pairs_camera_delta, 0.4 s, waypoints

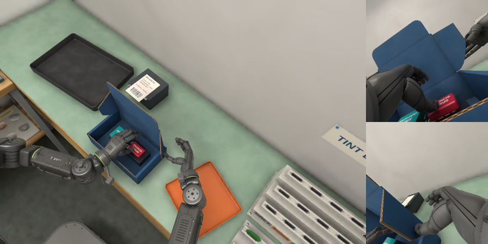R -40 93 916, -77 -41 49, 62 -67 41, 55, tips 12 8 104, 18 76 105, 3 75 105, -11 76 102, -23 78 91. L -183 79 964, 56 -8 83, -41 84 35, 50, tips 13 -10 104, 18 -73 105, 3 -73 105, -10 -74 102, -23 -75 92. Base. Camera 981, 7 -49 -87

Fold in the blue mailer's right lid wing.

R: position x=-39 y=-22 z=-2 rotation rx=+0.6 ry=-4.3 rz=-8.2 grip=+9 thumb thumb_x=+2 thumb_y=-9 thumb_z=+0 index index_x=+0 index_y=+0 index_z=+0 middle middle_x=+0 middle_y=+0 middle_z=+0 ring ring_x=+0 ring_y=+0 ring_z=+0 little little_x=+0 little_y=-1 little_z=+0 | L: position x=+0 y=+0 z=+2 rotation rx=+0.1 ry=+0.0 rz=+0.0 grip=+12 thumb thumb_x=-1 thumb_y=+13 thumb_z=+0 index index_x=+0 index_y=+0 index_z=+0 middle middle_x=+0 middle_y=-1 middle_z=+0 ring ring_x=+0 ring_y=+0 ring_z=+0 little little_x=+0 little_y=+0 little_z=+0 | base forward=+0 left=+0 turn_left=+0.0
